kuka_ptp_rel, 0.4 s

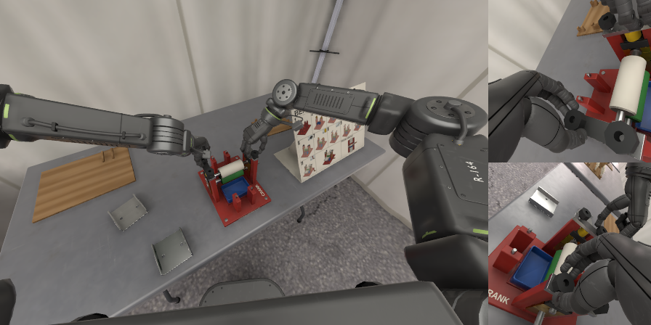R joints 94 36 -99 86 127 -65 -67, 507 -76 927, 0 -1 -100, -30 95 -1, 24, tips 12 20 104, 20 57 105, 5 57 105, -8 34 56, -18 32 50. L joints 118 37 -126 122 59 -52 85, 492 92 927, -1 0 -100, -97 25 1, 24, tips 13 -21 104, 20 -58 105, 5 -58 105, -8 -34 55, -18 -33 50. Torso joints 668. Base. Camera 131 -6 1333, 64 -6 -77, -9 -100 0

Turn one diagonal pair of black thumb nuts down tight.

R: PTP_REL {A1 4.39, A2 6.68, A3 -5.47, A4 12.36, A5 -6.29, A6 18.17, A7 25.28}
R: GRIP(5.0)
R: SET_thumb({thumb_x 2.6, thumb_y 19.6, thumb_z -6.7})
R: SET_index({index_x -1.1, index_y -9.2, index_z -3.0})
R: SET_middle({middle_x 0.0, middle_y -8.9, middle_z -3.8})
R: SET_ring({ring_x 0.4, ring_y -0.5, ring_z -2.4})
R: SET_little({little_x 0.6, little_y 1.1, little_z -1.5})
L: PTP_REL {A1 0.47, A2 5.61, A3 -1.58, A4 -1.25, A5 3.36, A6 15.62, A7 -25.64}
L: GRIP(5.4)
L: SET_thumb({thumb_x 1.2, thumb_y -17.0, thumb_z -5.0})
L: SET_index({index_x -1.9, index_y 7.3, index_z -2.1})
L: SET_middle({middle_x 0.0, middle_y 8.2, middle_z -3.7})
L: SET_ring({ring_x 0.1, ring_y 0.3, ring_z -1.4})
L: SET_little({little_x -0.6, little_y 0.1, little_z -1.5})
SET_torso({t1 -1.3})
